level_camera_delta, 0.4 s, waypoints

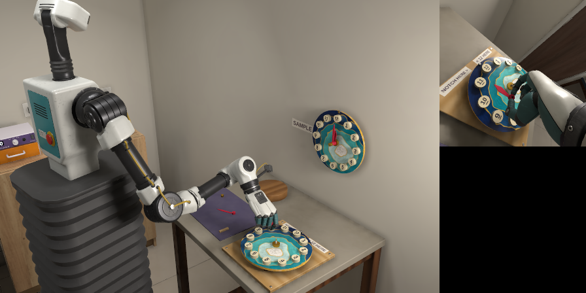R 129 849 1200, -1 100 0, 59 1 -81, 2, tips 19 33 107, 20 56 108, 7 44 63, -10 41 57, -22 41 52. Base. Camera 1729, -1 41 91, 100 4 0

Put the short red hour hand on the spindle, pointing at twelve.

R526502456499504500498t500504497i501491495m500501500r500500500l500500500 B500500500
